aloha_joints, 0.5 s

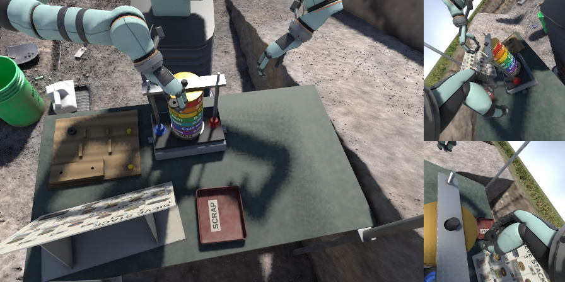R joints 86 39 -66 100 89 -74 54, 498 31 1030, 0 -1 -100, 67 74 -1, 22, tips 14 23 104, 18 58 105, 3 57 105. L joints 46 107 -48 126 136 -49 -26, 371 301 1022, 0 0 -100, -48 88 0, 42, tips 13 -12 104, 18 -67 105, 3 -67 105. Torso joints 269. Base. Camera 900 89 1587, -46 6 -89, 4 100 4
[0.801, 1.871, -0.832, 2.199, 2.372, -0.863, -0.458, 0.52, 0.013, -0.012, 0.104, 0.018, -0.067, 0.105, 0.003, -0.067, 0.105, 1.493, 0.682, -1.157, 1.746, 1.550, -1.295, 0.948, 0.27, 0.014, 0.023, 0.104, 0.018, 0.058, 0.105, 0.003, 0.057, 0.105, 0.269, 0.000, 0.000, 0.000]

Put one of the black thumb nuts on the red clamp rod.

[0.802, 1.871, -0.832, 2.200, 2.370, -0.863, -0.457, 0.52, 0.013, -0.012, 0.104, 0.018, -0.066, 0.105, 0.003, -0.067, 0.105, 1.713, 0.496, -1.182, 1.750, 1.623, -1.425, 1.250, 0.09, 0.014, 0.037, 0.100, 0.017, 0.047, 0.102, 0.004, 0.052, 0.104, 0.269, 0.000, 0.000, 0.000]
